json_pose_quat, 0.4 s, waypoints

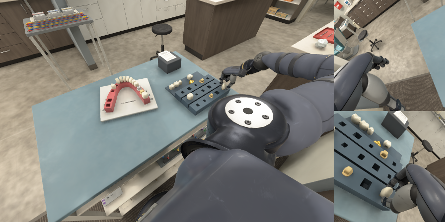R 203 -705 61, 0 0 -100, 97 -25 0, 8, tips 15 29 124, 16 60 126, 7 44 69, -10 40 61, -21 40 55. L 460 240 311, 0 0 -100, -100 0 0, 96, tips 15 12 123, 21 -106 124, 4 -106 125, -13 -107 122, -28 -104 102. Base. Head -52 52. Camera 97 -59 563, 38 -48 -79, -78 -62 0
{"right": {"position": [0.203, -0.705, 0.061], "rotation": [0.001, -0.790, -0.613, -0.001], "gripper": 0.008, "thumb": [0.015, 0.029, 0.124], "index": [0.016, 0.060, 0.126], "middle": [0.007, 0.044, 0.069], "ring": [-0.010, 0.040, 0.061], "little": [-0.021, 0.040, 0.055]}, "left": {"position": [0.460, 0.240, 0.311], "rotation": [0.000, -0.707, 0.707, 0.000], "gripper": 0.096, "thumb": [0.015, 0.012, 0.123], "index": [0.021, -0.106, 0.124], "middle": [0.004, -0.106, 0.125], "ring": [-0.013, -0.107, 0.122], "little": [-0.028, -0.104, 0.102]}, "base": [0.000, 0.000, 0.000], "head": [-0.901, 0.906]}

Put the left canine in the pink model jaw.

{"right": {"position": [0.204, -0.704, 0.092], "gripper": 0.000, "thumb": [0.016, 0.039, 0.122], "index": [0.018, 0.050, 0.123], "middle": [0.007, 0.044, 0.064], "ring": [-0.010, 0.041, 0.057], "little": [-0.021, 0.041, 0.052]}}
